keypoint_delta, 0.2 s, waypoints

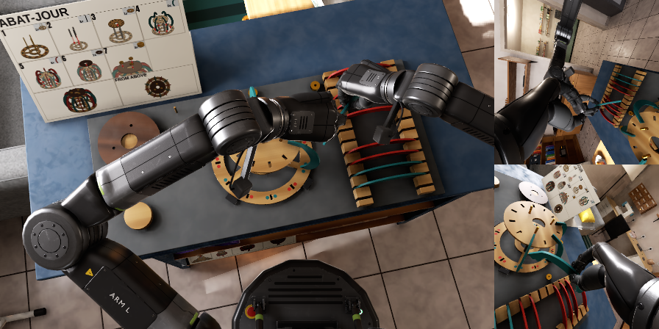R 210 914 389, 3 100 7, -80 -2 60, 0, tips 15 38 124, 24 53 126, 7 54 125, -10 42 56, -22 41 51. L 111 761 294, 20 83 52, -98 12 19, 20, tips 15 -29 124, 23 -64 125, 6 -64 125, -10 -40 66, -22 -39 60. Base. Camera 1165, -1 96 27, 100 1 0

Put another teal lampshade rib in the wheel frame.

R463466513488500479474499472t502518493i497490496m498492496r500500500l501499500 L500500500496500501504499499t500499500i500500501m500500500l501500499 B500500500
